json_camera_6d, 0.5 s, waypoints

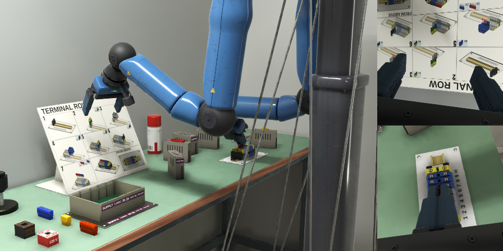R 200 60 1860, 42 58 70, 80 12 -58, 5. L -264 -52 1501, -37 62 69, -83 10 -54, 94. Base. Camera 490, 0 -98 -20
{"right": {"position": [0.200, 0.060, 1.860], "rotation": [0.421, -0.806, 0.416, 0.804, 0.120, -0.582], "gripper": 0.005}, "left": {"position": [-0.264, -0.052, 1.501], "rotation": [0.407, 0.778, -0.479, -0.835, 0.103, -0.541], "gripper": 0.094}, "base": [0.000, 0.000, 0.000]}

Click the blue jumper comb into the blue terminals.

{"right": {"position": [0.200, 0.060, 1.860], "rotation": [0.422, -0.805, 0.417, 0.805, 0.121, -0.581], "gripper": 0.021}, "left": {"position": [-0.264, -0.052, 1.501], "rotation": [0.407, 0.777, -0.480, -0.835, 0.103, -0.541], "gripper": 0.094}, "base": [0.000, 0.000, 0.000]}
